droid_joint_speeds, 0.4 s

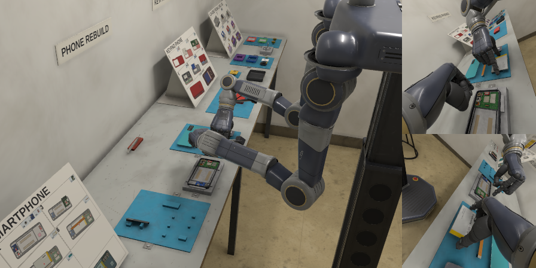R joints 18 15 2 78 36 -104 -105, 403 -215 22, 0 1 -100, 0 100 1, 65, tips 15 -9 124, 15 99 126, 6 43 74, -10 41 66, -22 39 60. L joints -17 7 -4 84 50 -48 -60, 451 -77 67, 19 -36 -91, -43 80 -41, 0, tips 21 -45 80, 17 -48 125, 6 -44 74, -10 -40 66, -23 -39 60. Torso joints 689. Base. Camera 120 1131 849, 24 -84 -49, -96 -28 2

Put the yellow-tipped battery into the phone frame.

[0.00, 0.00, 0.00, 0.00, 0.00, 0.00, 0.00, 0.41, -0.002, 0.011, 0.003, 0.001, -0.011, 0.002, 0.000, 0.000, 0.000, 0.000, 0.000, 0.000, 0.000, 0.000, 0.000, 0.00, 0.00, 0.00, 0.00, 0.00, 0.00, 0.00, 1.00, 0.000, 0.000, 0.000, 0.000, 0.000, 0.000, 0.000, 0.000, 0.000, 0.000, 0.000, 0.000, 0.000, 0.000, 0.000, 0.000, 0.000, 0.000, 0.000]
